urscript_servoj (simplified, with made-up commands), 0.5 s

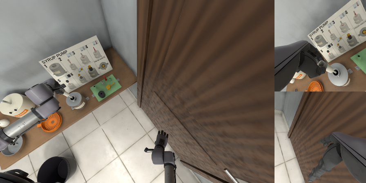R joints -23 -5 77 147 19 -152, 251 -147 689, -1 -10 -99, 100 -10 0, 96, tips 15 -12 123, 26 105 124, 5 106 125, -16 106 122, -40 102 103. L joints -30 60 121 12 -73 87, 364 518 1036, 0 0 -100, -64 -77 0, 20, tips 15 -29 124, 22 -63 126, 5 -65 126, -12 -43 55, -28 -40 51. Torso joints 618. Base. Camera 214 14 1705, 35 9 -93, 24 -97 0
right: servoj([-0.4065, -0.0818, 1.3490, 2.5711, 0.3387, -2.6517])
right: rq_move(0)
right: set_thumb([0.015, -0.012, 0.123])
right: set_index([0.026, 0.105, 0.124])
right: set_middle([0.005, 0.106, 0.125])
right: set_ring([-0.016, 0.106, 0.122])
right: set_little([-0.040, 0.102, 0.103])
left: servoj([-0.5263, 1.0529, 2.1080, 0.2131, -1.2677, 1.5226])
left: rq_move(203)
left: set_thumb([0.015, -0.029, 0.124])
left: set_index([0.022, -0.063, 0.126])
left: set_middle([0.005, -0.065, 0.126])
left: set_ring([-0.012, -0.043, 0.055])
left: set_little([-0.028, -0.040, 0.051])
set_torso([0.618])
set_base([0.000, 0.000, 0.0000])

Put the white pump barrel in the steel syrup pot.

right: servoj([-0.4071, -0.0806, 1.3501, 2.5721, 0.3391, -2.6521])
left: servoj([-0.4549, 0.8680, 2.0581, 0.0823, -1.2874, 1.3766])
left: rq_move(242)
left: set_thumb([0.017, -0.046, 0.119])
left: set_index([0.021, -0.052, 0.123])
left: set_middle([0.005, -0.055, 0.122])
left: set_ring([-0.012, -0.044, 0.055])
